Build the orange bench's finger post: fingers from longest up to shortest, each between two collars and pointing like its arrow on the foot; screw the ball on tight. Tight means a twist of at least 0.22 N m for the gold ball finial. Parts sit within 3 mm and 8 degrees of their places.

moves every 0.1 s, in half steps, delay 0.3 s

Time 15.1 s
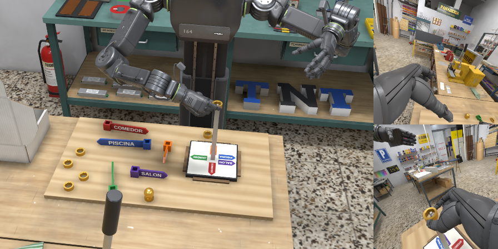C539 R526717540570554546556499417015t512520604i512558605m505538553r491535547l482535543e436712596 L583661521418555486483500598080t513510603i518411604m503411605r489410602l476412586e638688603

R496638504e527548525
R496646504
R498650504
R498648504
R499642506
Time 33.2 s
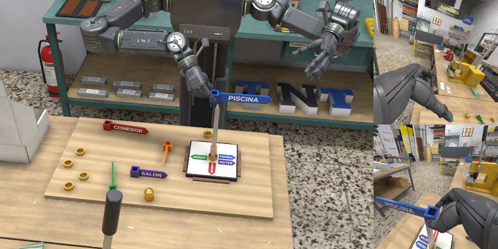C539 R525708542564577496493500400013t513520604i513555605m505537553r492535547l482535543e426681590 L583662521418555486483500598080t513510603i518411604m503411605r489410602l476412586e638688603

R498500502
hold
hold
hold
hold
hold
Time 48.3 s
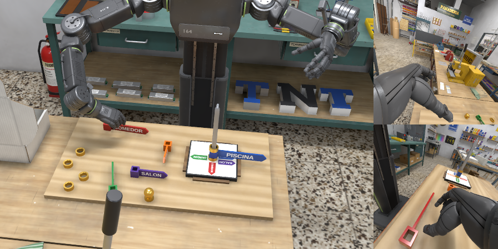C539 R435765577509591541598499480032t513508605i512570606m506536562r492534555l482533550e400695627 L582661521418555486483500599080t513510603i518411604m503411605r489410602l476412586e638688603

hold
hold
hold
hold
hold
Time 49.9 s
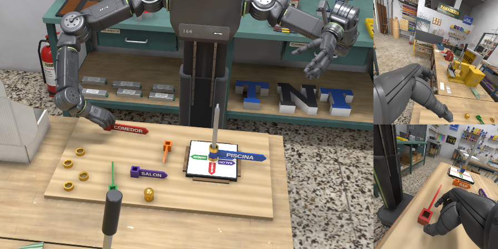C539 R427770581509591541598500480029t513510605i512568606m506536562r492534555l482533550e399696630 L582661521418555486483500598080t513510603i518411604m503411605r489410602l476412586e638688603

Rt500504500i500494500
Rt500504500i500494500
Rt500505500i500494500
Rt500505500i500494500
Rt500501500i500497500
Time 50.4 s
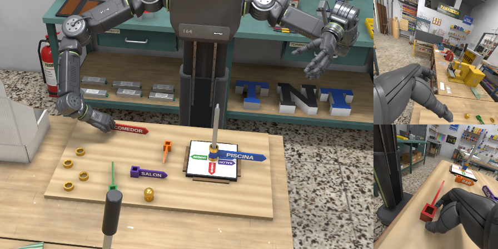C539 R427776583509591541598500480019t513516605i513560606m506536562r492534555l482533550e400699629 L582661521418555486483500598080t513510603i518411604m503411605r489410602l476412586e638688603

R500496502t501511497i502487496m500500499r500500499l500500499
R502488500500502500500t502523493i504477491m500500497r500500497l500500498
R506474499500504500500t503530488i505472486
R518450494500512500500i505473487m500500497l500500498
R529426489500520500500t503530488i505472487m500500497r500500498l501500498
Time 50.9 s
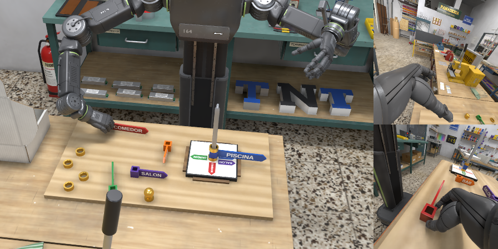C539 R427776583509591541598500480014t513519605i513556606m506536562r492534555l482533550e400699629 L582661521418555486483500598080t513510603i518411604m503411605r489410602l476412586e638688603

R548402481500530500500r500500498
R564386476500538498500m500500497r500500498l500500498
R578378472500546498500
R585376467500550498500t503529489m500500497r500500498l500500498e482450526
R593380465500552498500
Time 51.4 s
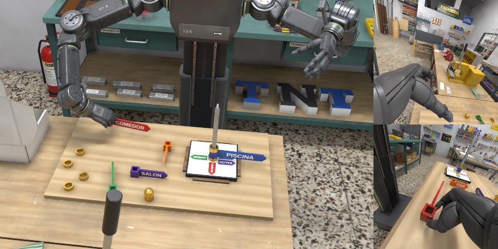C539 R431766581512591540596500472012t513521604i513555605m506536557r492534551l483533547e398694633 L582661521418555486483500598080t513510603i518411604m503411605r489410602l476412586e638688603

R599382462500552496500
R605388461500552496500m500501499r500501498l500501499
R608392459498552496500
R612398457498552496500
R616404456498552496500
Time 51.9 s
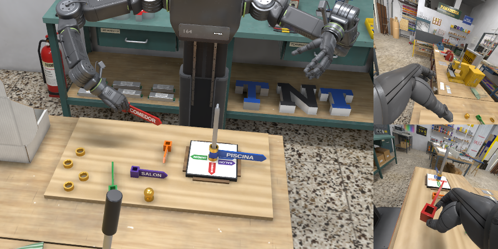C539 R448744574523591534582500443012t513521604i512555605m506536554r492534549l482533544e394685638 L582661521418555486483500598080t513510603i518411604m503411605r489410602l476412586e638688603

R620408454498552496500
R624414454498552496500
R628420451498552496500e540490398
R632428451498552496500r499501499l500501499e555488382
R636436448498554498500
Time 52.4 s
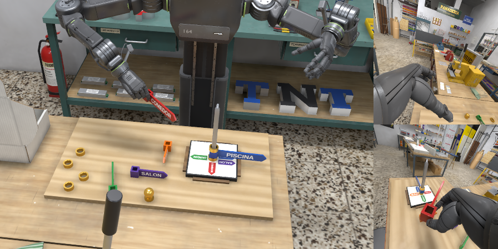C539 R469724565534591524558500419013t513521604i512555605m506537553r492535548l482534544e395683632 L582661521418555486483500598080t513510603i518411604m503411605r489410602l476412586e638688603

R638444448498554498500
R639456446498554498500
R639466446498554498500
R634480449498550498500e633480378
R624490455498546498500e630458397
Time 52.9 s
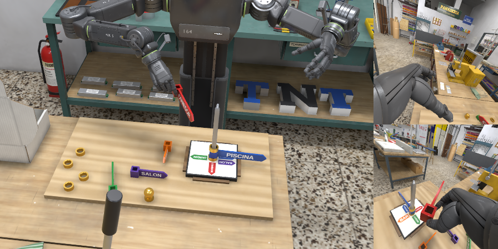C539 R495711554540591511528499404013t513521604i512555605m506537553r491535547l482535543e406681610 L582661521418555486483500598080t513510603i518411604m503411605r489410602l476412586e638688603

R599500466498536498500e607446425 Le500500500
R572504475498528500500e581448450
R539504486e550462473
hold
hold
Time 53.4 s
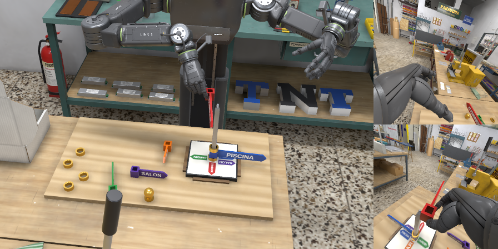C539 R520707544542591497497498400013t513521604i512555605m506537553r491535547l482535543e429676588 L583662521418555486483500598080t513510603i518411604m503411605r489410602l476412586e638688603

R500498500
hold
hold
R498504502498502498500
R496512502498502496500
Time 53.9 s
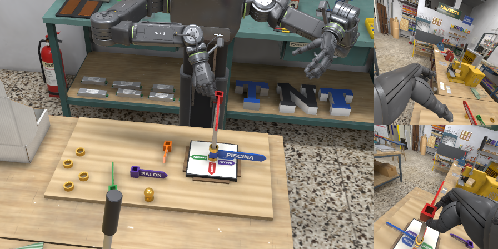C539 R525708541541591494489498401013t513521604i512555605m506537553r491535547l482535543e435671584 L583661521418555486483500598080t513510603i518411604m503411605r489410602l476412586e638688603

R494526503497502494500
R494538503497500492500
R496550502
R498562502500500496500
R498580502e502546502
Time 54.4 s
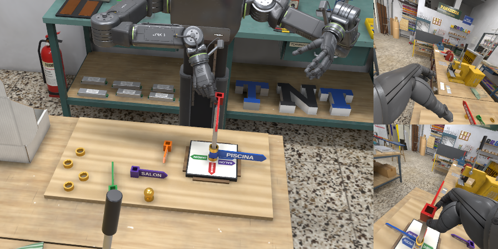C539 R526709541542590493489497401013t513521604i512555605m506537553r491535547l482535543e435673584 L583661521418555486483500598080t513510603i518411604m503411605r489410602l476412586e638688603

R498598504e502556504
R498618504e507566505
R500632504e511574507
R498638504
R498636504
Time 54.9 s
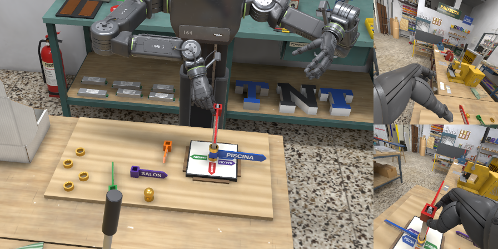C539 R525722541545589492488497401013t512521604i512555605m506537553r491535547l482535543e434681585 L583661521418555486483500598080t513510603i518411604m503411605r489410602l476412586e638688603

R498620504
R500598504e515554511
R498568504
R500542504
R500522502
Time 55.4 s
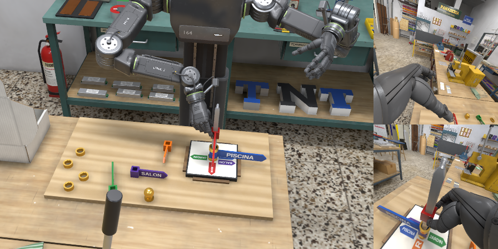C539 R525748541545589492489497401013t512521604i512555605m506537553r491535547l482535543e436696587 L583661521418555486483500598080t513510603i518411604m503411605r489410602l476412586e638688603

hold
hold
hold
hold
Rt502523493i504477491
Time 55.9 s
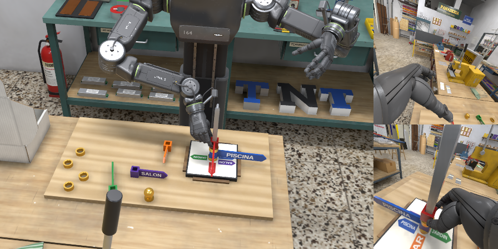C539 R525757541545589492488497401013t512521604i512555605m506537553r491535547l482535543e437701588 L583661521418555486483500598080t513510603i518411604m503411605r489410602l476412586e638688603

R498500502t500508498i501492498
Rt500499500i500501500
Rt500499500i500501500
Rt500498500i500501500
Rt500498500i500501500
R490494503t500495500i500505500m500500501r500500501l500500501
R476490504t501491500i501511499m500499505r500498503
R452484505500504498500t501488500i501514500m500499506r500499505l501498504
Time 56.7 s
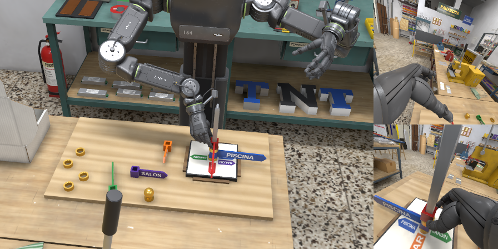C539 R525757541545589492489497401016t512519604i512558606m506537553r491535547l482535543e437701588 L583661521418555486483500598080t513510603i518411604m503411605r489410602l476412586e638688603

R426482505500510498500m500499506r500499503l501497504
R396482506499518494500t500495500i500505500m499500505r500500502l501499504e426484542
R374484506499526492500r500501503l500500503e411484557
R358488504499532490500e406486570
R352494503497536490500r500500503e409490577
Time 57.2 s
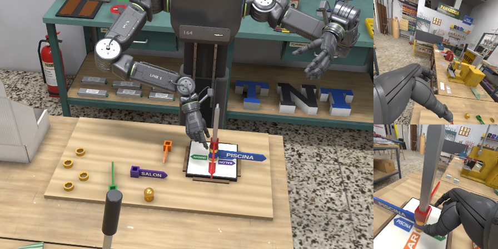C539 R520756542545589491487497401034t513507604i513572606m506536559r491534551l482533546e432700591 L583661521418555486483500598080t513510603i518411604m503411605r489410602l476412586e638688603

R347498501497538490500l500500501e414488583
R345502499497538488500e422488586
R345504499497540488500e430488587
R345506499495540488500e440488584
R345510499495540490500e448488582
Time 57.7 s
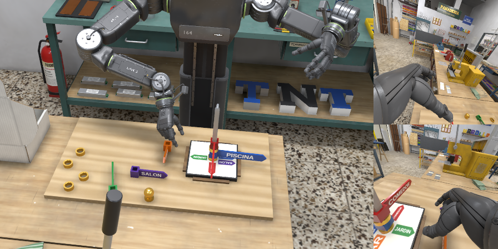C539 R494754541547586481467497406036t513505604i513573605m505536562r491534555l482533549e415697604 L583661521418555486483500599080t513510603i518411604m503411605r489410602l476412586e638688603

R345514499493540491500e455488577
R347516499493540491500e463488570
R349518499493540491500e470488563
R349522497493540491500e475492557
R349524497491540493500e481494550
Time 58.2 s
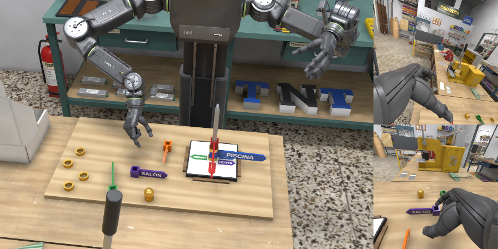C539 R464755540547582466443499418036t513505604i513573605m505536562r491534555l482533550e402695620 L583661521418555486483500599080t513510603i518411604m503411605r489410602l476412586e638688603

R349530499491540493500e486498542
R351534499491540493500e491502531
R353538499489540493500e496508520
R355542498489540493500
R365542499489538495500
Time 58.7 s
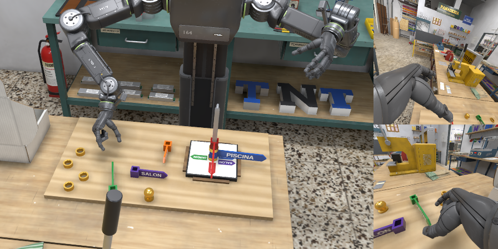C539 R434759539541577450423499436036t513505604i513573605m505536562r491534555l482533550e397693632 L582661521418555486483500598080t513510603i518411604m503411605r489410602l476412586e638688603

R379542498491534495500e509534507
R405536499494528497500e511538507
R432528501494522499500e511538507
R460516502
R480508502
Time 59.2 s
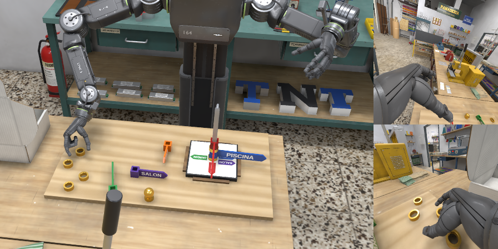C539 R407767537530571436410500457036t513505604i513573605m505536562r491534555l482533550e397696635 L582661521418555486483500598080t513510603i518411604m503411605r489410602l476412586e638688602

hold
hold
hold
R502508498t500503500i500497500
R504516496t500505500i500495500
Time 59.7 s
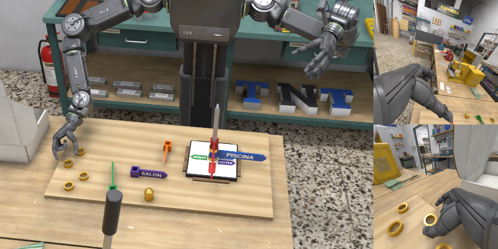C539 R398771537524569432406499466036t513505604i513573605m505536562r491534555l482533550e398700636 L582661521418555486483500598080t513510603i518411604m503411605r489410602l476412586e638688602

R505528491i500495500e517534490
R505536489t500504500i500495500e521542492
R505536491t500504500i500495500e521542494
R504528496t500504500i500495500e518534496
Rt500504500i500495500e512524499
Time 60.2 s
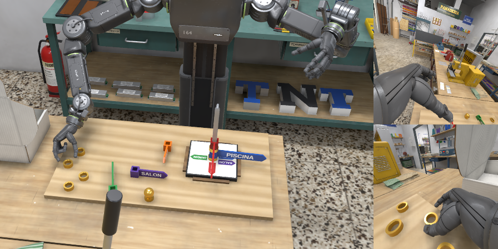C539 R398774536524569432406499466030t513510604i513568605m505536562r491534555l482533550e399702636 L582661521418555486483500598080t513510603i518411604m503411605r489410602l476412586e638688602

R500506500t500504500i500495500
Rt500504500i500495500
Rt500504500i500495500
Rt500504500i500495500
R502498502i500496499
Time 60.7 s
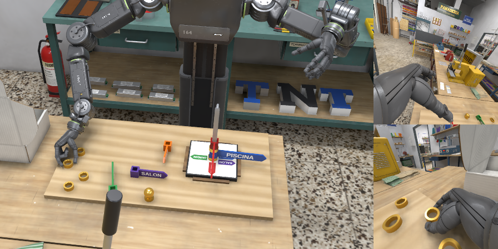C539 R398778535524569432406499466021t513515604i513561605m505536562r491534555l482533550e402708635 L582661521418555486483500598080t513510603i518411604m503411605r489410602l476412586e638688603

R504488502500498500500t500510498i501490497m500500498r500500499l501500499
R510476503500496500500t501517496i502483495m501500497r500500498l501500498e493494509
R520452504500490500500t501518495i502483495
R537430504500482500500t502519495i502482495m500500497r500500498l501500498
R559408504500470500500m500500497r500500498l501500498
R575394505500462500500r500500498
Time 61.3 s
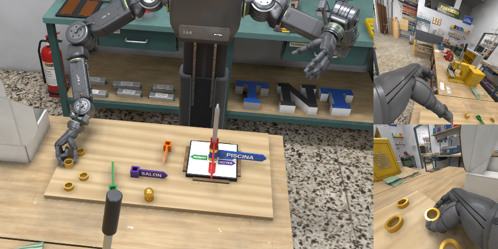C539 R399776535525569432406499465017t513518604i513558605m505536560r491534554l482533548e402708636 L582661521418555486483500598080t513510603i518411604m503411605r489410602l476412586e638688603

R589388505500456500500m500500497r500500498l500500498
R599390506500452498500
R605392506500452498500m500500498r500500498l500500498
R611396505500450498500
R613400507500450500500m500501498r500501498l500501498
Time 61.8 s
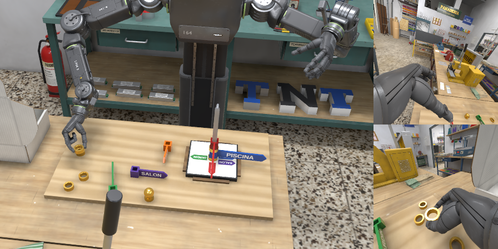C539 R412759535538570439415499447016t513518604i512558605m506536556r492534551l483533546e397699640 L582661521418555486483500598080t513510603i518411604m503411605r489410602l476412586e638688602

R617402506498450500500
R621406506498450500500e498468480
R625412506498452498500
R629416505500452498500i503481494r500501499l500501499
R631420505500452498500
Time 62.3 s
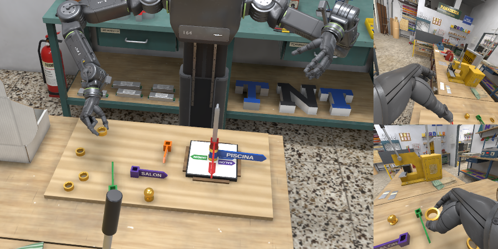C539 R434740537555570454437500423017t513518604i512558605m506537553r492535548l482534543e394690641 L582661521418555486483500598080t513510603i518411604m503411605r489410602l476412586e638688602

R635424507500456500500
R637430506500460500500
R639436508500468500500
R642440510500476500500e530502419
R642446510
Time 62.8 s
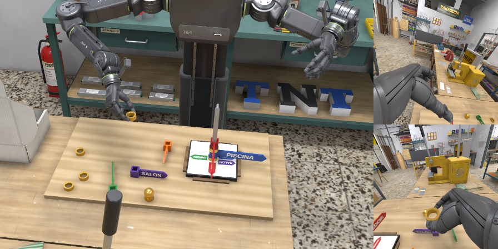C539 R459724538567570473463500407017t513518604i512558605m506537553r492536547l482535542e395686634 L582661521418555486483500598080t513510603i518411604m503411605r489410602l476412586e638688603

R644450510
R646458512500496498500
R648464511
R648472511t500518495e588520393
R648478511e596520396
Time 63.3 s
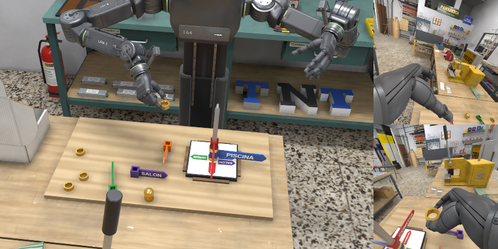C539 R487713539569570482475500403017t513518604i512558605m505537553r492536547l482535542e401688619 L582661521418555486483500598080t513510603i518411604m503411605r489410602l476412586e638688603

R640488510e601510404
R628496511e600504416
R601502510
R573502509
R543502506t503518496
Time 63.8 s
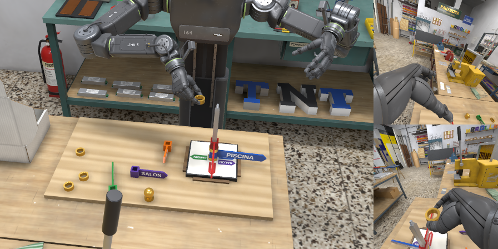C539 R515709540570569483476500403017t511518604i512558605m505537553r492536547l482535542e418692598 L583661521418555486483500598080t513510603i518411604m503411605r489410602l476412586e638688603

hold
hold
hold
hold
hold
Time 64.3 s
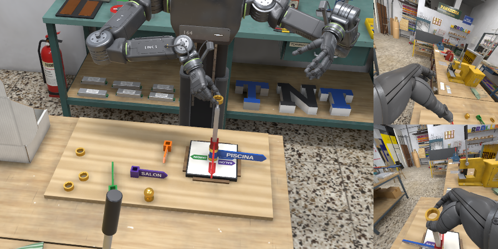C539 R527710541570569483476500403017t512518604i512558605m505537553r492536547l482535542e429692590 L583661521418555486483500598080t513510603i518411604m503411605r489410602l476412586e638688603

hold
hold
R494498505
hold
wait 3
R498504502500500502500
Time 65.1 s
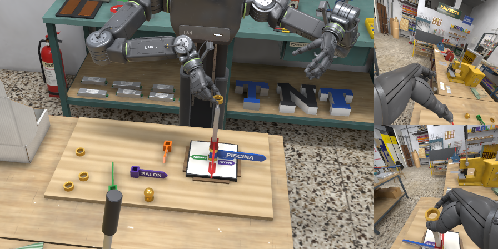C539 R527710541570569483476500403017t512518604i512558605m506537553r492536547l482535542e429693590 L583661521418555486483500598080t513510603i518411604m503411605r489410602l476412586e638688603

R498512502
R498526500502500504500
R498540500
R498554502
R498570502e503532510
R498590504
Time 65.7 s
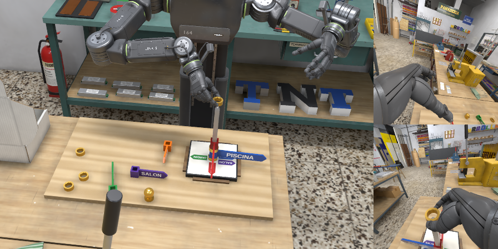C539 R527712541569570483476500403017t512518604i512558605m505537553r492536547l482535542e430693590 L583661521418555486483500598080t513510603i518411604m503411605r489410602l476412586e638688603

R498610502
R498626502
R498634504e511568529
R498624504e513560527
R497606506e512548523
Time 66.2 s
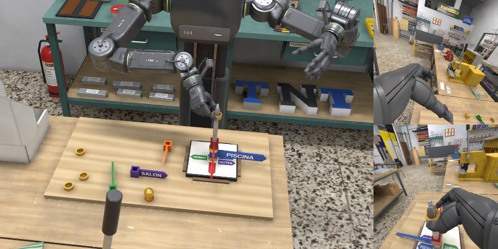C539 R527728541569571483476501403017t512518604i512558605m505537553r492536547l482535542e430701592 L583661521418555486483500598080t513510603i518411604m503411605r489410602l476412586e638688603

R496574504
R498546504
hold
R498508502
hold
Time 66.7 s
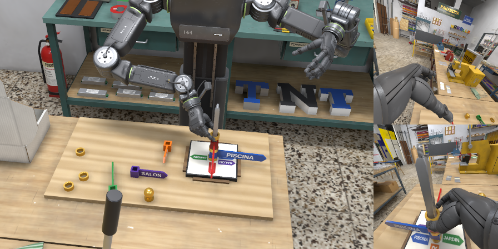C539 R527750541569571483476501403017t512518604i512558605m505537553r492536547l482535542e432712597 L583661521418555486483500598080t513510603i518411604m503411605r489410602l476412586e638688603

hold
hold
R498500502t501514497i502486496
Rt500505499i501495499
Rt500499500i500501500
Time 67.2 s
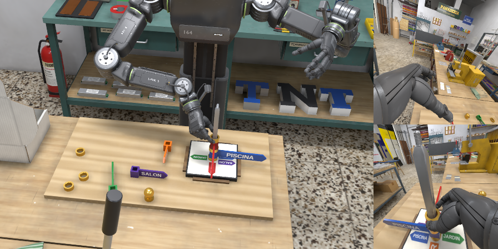C539 R527752541569571483476501403017t512518604i512558605m505537553r492536547l482535542e432713598 L583661521418555486483500598080t513510603i518411604m503411605r489410602l476412586e638688603

R496500504t500499500i500501500
R488496505t500498500i500502500
R477492506500502500500t500498500i500502500
R454486505500506502500t500495500i500506500m500500501r500500501l500500501
R434482499500514502500t500492500i500509500m500499505r500499504l500499503
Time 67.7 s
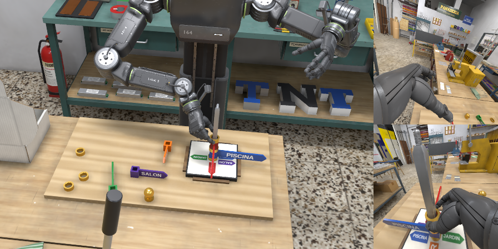C539 R527752541569571483476501403020t512516605i512560605m505537553r492536547l482535542e432714598 L583661521418555486483500598080t513510603i518411604m503411605r489410602l476412586e638688603

R410482489502524504500t501494500m500498506r500499503l500498505e452480523
R393484476503534506500m500499506r500499506l500499503e452480525
R380490466503542506500m500500505r500499504e456478522
R375496456503548508500r500499504l501500501
R374502448503552508500r500500502
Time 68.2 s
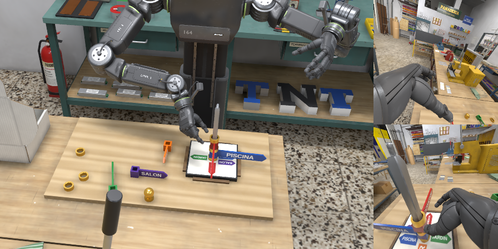C539 R516749540566572478468501405031t512509605i512569605m505536558r492535551l482533546e426712601 L583661521418555486483500598080t513510603i518411604m503411605r489410602l476412586e638688603

R376508444503554508500l500500501
R378512442505554508500t500501500l500500501e489494507
R378516442505554508500l500500501e496494500
R379520440505554508500l500500501e503496494
R379526438505554508500l500500501e511500489
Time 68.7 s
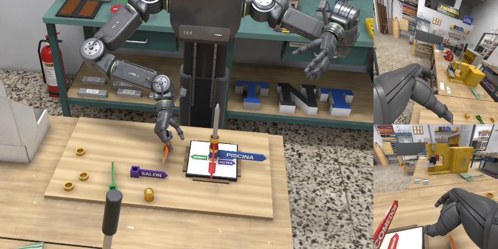C539 R492749530553575461440501420032t513508604i512570605m505536562r492534555l482533548e419709605 L583661521418555486483500598080t513510603i518411604m503411605r489410602l476412586e638688603

R381532437507554505500l500500501e519504484
R385536437507554505500e526508479
R387542439507554505500e536510474
R392548440507554505500l501499501e545512469
R398550446506552503500e551512467
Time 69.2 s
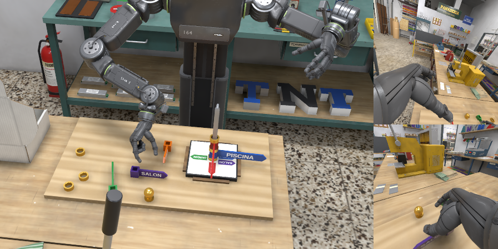C539 R468754517533579449416501446031t513509605i512570605m505536562r492534555l482533549e420708605 L583661521418555486483500598080t513510603i518411604m503411605r489410602l476412586e638688603

R409550451506546503500
R428542463506536503500
R447532473504528502500
R468518485
hold
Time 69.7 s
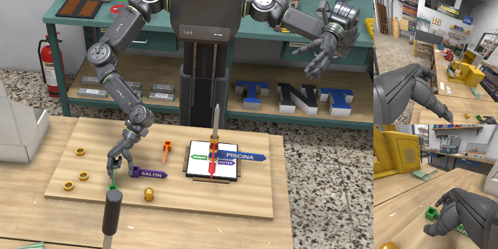C539 R448764506513582445403500477031t513509604i512570605m505536562r492534555l483532550e427710600 L583661521418555486483500598080t513510603i518411604m503411605r489410602l476412586e638688603

hold
R498500502
hold
hold
R498508500t500505500i501495500
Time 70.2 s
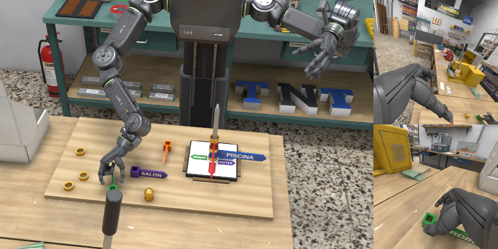C539 R443767503507583445401500487031t513509604i512570605m505536562r492534555l483532550e432711597 L583661521418555486483500598080t513510603i518411604m503411605r489410602l476412586e638688603

R500516496
R499530494500502500500t500505500i501495500
R499536492t500504500i500495500
R499534494t500504500i500495500
R500526498t500504500i500495500
R500516500t500504500i500495500
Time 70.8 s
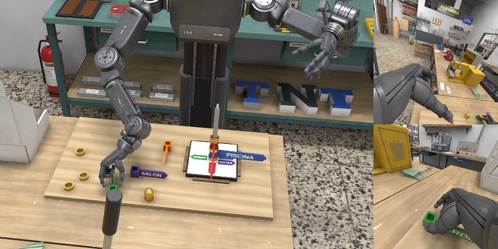C539 R443770502507583445401500487024t513514605i513565605m505536562r492534555l483532550e434712596 L583661521418555486483500598080t513510603i518411604m503411605r489410602l476412586e638688603

Rt500504500i500495500
Rt500504500i500495500
Rt499500500i500499500
Rt500511497i501489497m500500499r500500499l500501499
R498498502t501522493i503479492m500500498r500500497l500500498
